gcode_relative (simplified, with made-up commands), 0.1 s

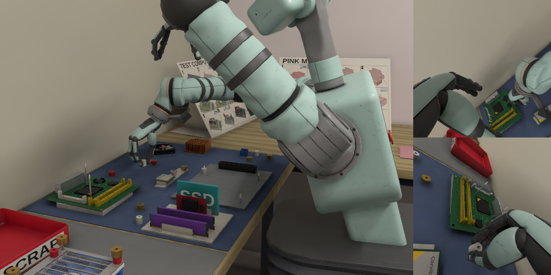R 574 -57 62, 1 1 -100, 69 72 1, 8, tips 13 28 105, 20 49 106, 6 48 105. L 462 -33 343, 0 0 -100, -100 0 0, 81, tips 13 10 103, 18 -89 104, 3 -90 105. Base. Camera 82 979 449, 28 -92 -27, -96 -29 0

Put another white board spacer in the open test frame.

T1 G91 G1 X-23.7 Y12.1 Z3.3 A0.2 B0.0 C-1.4 S0.0
